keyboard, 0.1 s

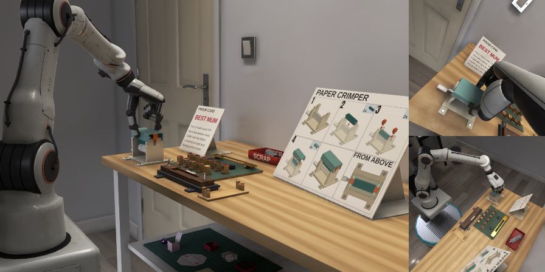R -203 261 1609, 0 100 1, 84 -1 55, 31, tips 21 30 176, 20 101 178, 9 64 89, -15 60 80, -31 60 72. Camera 365, 0 17 99, 100 1 0

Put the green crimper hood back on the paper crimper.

> x15
